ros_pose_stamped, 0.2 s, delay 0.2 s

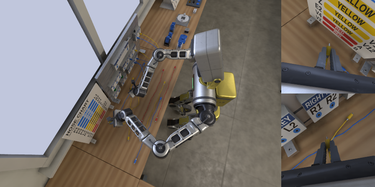R 544 -37 72, 49 -42 -77, -65 -76 0, 12. L 631 270 152, 63 16 -76, 25 -97 0, 12. Base. Camera 329 456 1155, 11 -39 -91, -99 -14 -6
right_pose: {position: {x: 0.5440, y: -0.0366, z: 0.0718}, orientation: {x: 0.882, y: -0.325, z: 0.319, w: 0.120}}
right_gripper: {position: 0.0115}
left_pose: {position: {x: 0.6306, y: 0.2697, z: 0.1519}, orientation: {x: -0.931, y: -0.118, z: -0.341, w: 0.042}}
left_gripper: {position: 0.0115}
base: {forward: 0.0000, left: 0.0000, turn_left: 0.000}

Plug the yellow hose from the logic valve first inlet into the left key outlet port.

right_pose: {position: {x: 0.5612, y: -0.0119, z: 0.0765}, orientation: {x: 0.917, y: -0.206, z: 0.333, w: 0.073}}
right_gripper: {position: 0.0000}
left_pose: {position: {x: 0.6241, y: 0.2169, z: 0.1837}, orientation: {x: -0.939, y: 0.025, z: -0.342, w: -0.012}}
left_gripper: {position: 0.0005}
